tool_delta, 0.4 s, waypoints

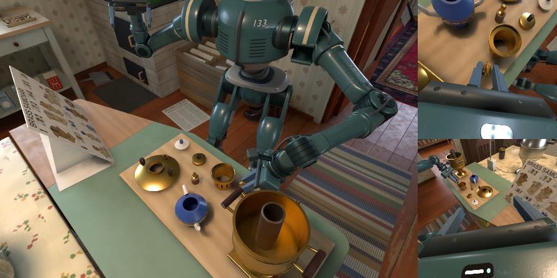R -283 309 884, 11 46 -88, -97 -13 -19, 110. L 81 603 408, -55 82 15, 26 0 97, 22. Base. Camera 672, -3 71 70, 100 4 0

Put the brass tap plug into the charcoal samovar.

L500500500499500500478 B500500500
